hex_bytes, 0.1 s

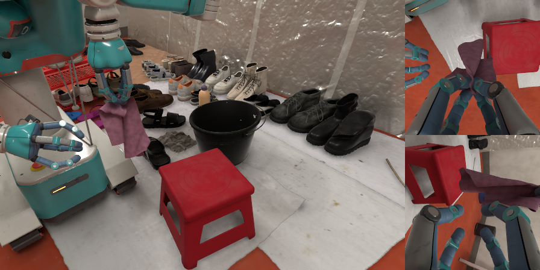R -293 339 456, 91 35 24, 42 -66 -62, 36, tips 0 -25 123, 25 0 123, 0 25 123, -25 0 123. L -189 240 500, 0 100 0, 40 0 92, 0, tips 0 7 125, 10 0 124, 0 -7 122, -9 0 125. Camera 740, -1 56 83, 100 2 0

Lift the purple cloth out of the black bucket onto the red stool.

82781E84B78B848807B6A8008008008008008008008008008008008008068027FD7FE801765FFF800800800800800800800800800800800800
